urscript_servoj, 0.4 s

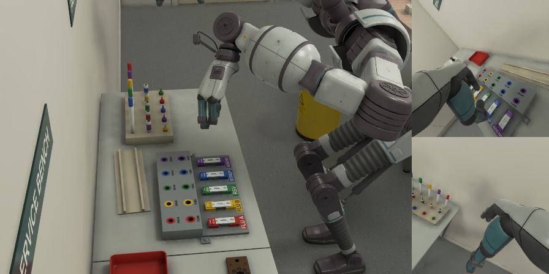R joints 143 52 -73 121 80 -97 66, 658 -160 283, 0 0 -100, 100 0 0, 119, tips 21 -14 152, 30 130 154, 6 130 155. L joints 156 74 -103 123 68 -113 105, 625 459 175, 1 2 -100, -39 -92 -3, 16, tips 24 -33 133, 26 -84 135, 9 -54 93. Torso joints 283. Camera 792 1739 1014, -10 -82 -57, -99 11 1
servoj([2.4948, 0.9115, -1.2813, 2.1062, 1.3928, -1.6864, 1.1544]) # right
rq_move(0) # right
set_thumb([0.021, -0.014, 0.152]) # right
set_index([0.030, 0.130, 0.154]) # right
set_middle([0.006, 0.130, 0.155]) # right
servoj([2.7277, 1.2865, -1.8046, 2.1396, 1.1901, -1.9719, 1.8380]) # left
rq_move(221) # left
set_thumb([0.024, -0.033, 0.133]) # left
set_index([0.026, -0.084, 0.135]) # left
set_middle([0.009, -0.054, 0.093]) # left
set_torso([0.283])

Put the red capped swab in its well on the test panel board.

servoj([2.7071, 1.1863, -1.7643, 2.1300, 1.2116, -1.7385, 1.5639]) # left
set_thumb([0.024, -0.032, 0.133]) # left
